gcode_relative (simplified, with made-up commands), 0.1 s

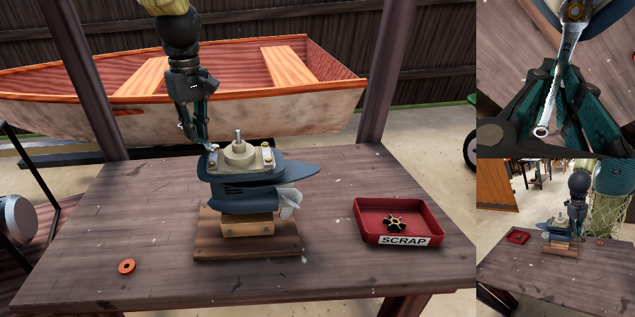R 762 -99 256, -1 2 -100, -73 68 2, 13. Base. Camera 236 -330 553, 80 20 -56, 20 -98 -7

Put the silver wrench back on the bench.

G91 G1 X0.0 Y0.0 Z0.0 A0.0 B0.0 C0.0 S0.0
